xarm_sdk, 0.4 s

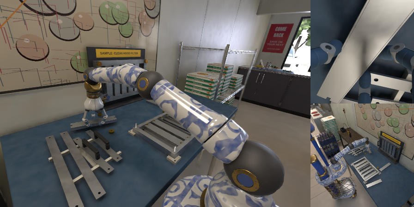R 724 43 900, 9 1 -100, -95 31 -8, 48, tips 0 -37 147, 23 18 145, -23 18 145. Base. Camera 77 333 1301, 59 -71 -39, -75 -66 7
arm.set_servo_cartesian([723.8, 43.0, 899.6, -175.4, 2.2, -108.0])
arm.set_gripper_position(286)
arm.move_thumb(0.0, -36.9, 146.6)
arm.move_index(23.2, 18.1, 144.8)
arm.move_middle(-23.0, 18.1, 144.9)
base.move(0.0, 0.0, 0.0)

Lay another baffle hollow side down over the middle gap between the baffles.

arm.set_servo_cartesian([722.5, 42.5, 906.1, -175.4, 2.2, -108.0])
arm.set_gripper_position(196)
arm.move_thumb(0.0, -22.8, 142.8)
arm.move_index(17.7, 10.1, 142.1)
arm.move_middle(-17.5, 10.0, 142.3)
base.move(0.0, -0.1, 0.0)
